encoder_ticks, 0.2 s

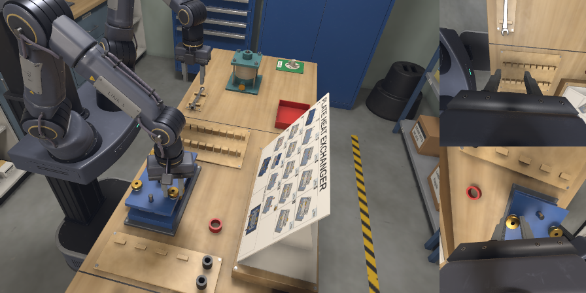R joints -18 27 -28 104 -10 50 66, 444 -267 108, 0 0 -100, -92 -39 0, 29. L joints -41 12 -24 111 -16 65 115, 371 155 202, 0 0 -100, 100 0 0, 50. Torso joints 482. Base. Camera 668 -753 756, -15 72 -67, 97 24 4
1846,2351,1728,3230,1933,2617,2802,29,1587,2181,1777,3315,1864,2783,3355,50,482,0,0,2048

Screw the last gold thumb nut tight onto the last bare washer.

1784,2370,1643,3230,1991,2612,3105,0,1587,2181,1777,3315,1864,2783,3355,50,482,0,0,2048
